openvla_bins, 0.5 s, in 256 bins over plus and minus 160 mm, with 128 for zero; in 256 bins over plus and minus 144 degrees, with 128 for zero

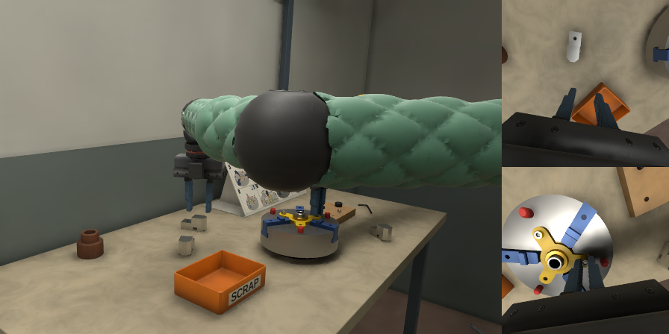R 181 119 1142, -5 97 22, 75 -11 65, 12. L -122 93 982, -4 98 21, 99 6 -10, 35. Base. Camera 451, 5 -98 -21

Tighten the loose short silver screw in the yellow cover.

128 128 128 126 179 139 1 128 128 128 128 128 128 80 128 128 128
